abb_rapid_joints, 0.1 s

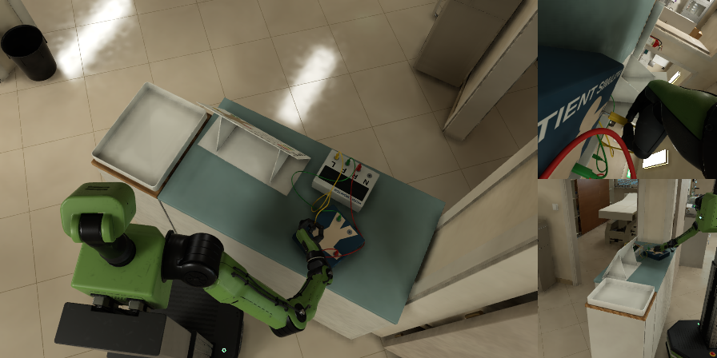R joints -25 43 62 49 -45, 370 -485 923, 91 -38 -19, 39 92 -1, 0, tips 16 37 106, 19 54 108, 6 44 64, -10 43 57. Torso joints 874. Base. Camera -171 -323 2526, 39 1 -92, 11 -99 3
MoveAbsJ [-25.4,43.1,62.5,49.1,-44.9], vmax, fine, tool0;
g_MoveTo 0.0;
Set_thumb [16.0,36.6,106.0];
Set_index [18.9,53.6,107.9];
Set_middle [6.4,44.3,63.8];
Set_ring [-10.4,42.7,56.5];
Set_torso [874.5];
Set_base [0.0,0.0,0.0];

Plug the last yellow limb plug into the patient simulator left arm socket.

MoveAbsJ [-25.4,43.2,62.1,49.4,-44.8], vmax, fine, tool0;
Set_thumb [18.1,44.0,102.1];
Set_index [19.9,47.3,104.4];
Set_middle [6.3,44.8,63.2];
Set_ring [-10.3,42.7,56.8];
